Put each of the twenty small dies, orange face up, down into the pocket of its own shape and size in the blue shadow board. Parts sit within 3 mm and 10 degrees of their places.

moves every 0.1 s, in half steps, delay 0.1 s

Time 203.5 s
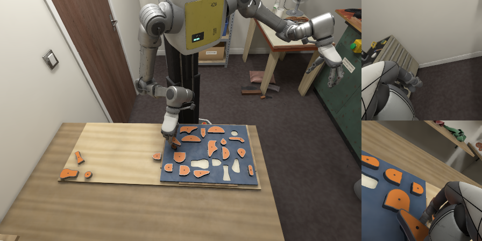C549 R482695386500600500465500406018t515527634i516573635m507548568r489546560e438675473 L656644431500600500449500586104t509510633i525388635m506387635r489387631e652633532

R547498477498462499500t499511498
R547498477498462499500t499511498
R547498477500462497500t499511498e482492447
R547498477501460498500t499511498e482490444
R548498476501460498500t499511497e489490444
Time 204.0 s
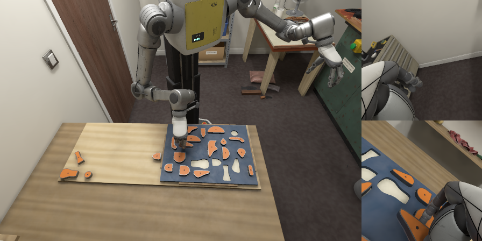C549 R495695380499600500500500400018t515527635i516573635m507548568r489546560e434674462 L656644431500600500449500586104t509510633i525388635m506387635r489387631e652633532

R547498477500462497500t499511497e491488446
R547498477500462497500t499511497
R547496477500460497500t499510498
R547496477500460497500t499510498
R547498477500462497500t499510498
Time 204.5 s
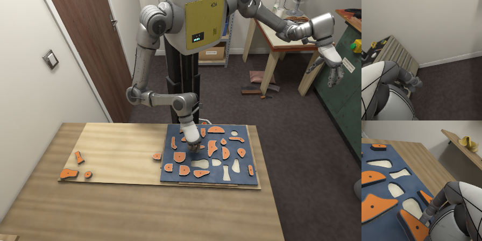C549 R508695374499600500535500406018t515527634i516573635m507548568r489546560e431671447 L656644431500600500449500586104t509510633i525388635m506387635r489387631e652633532

R547498477501462498500t499511498
R550496477501462498500t499511498
R548496476500462497500t499511498
R547496477500462497500t498511498
R547496477500460497500t498511498
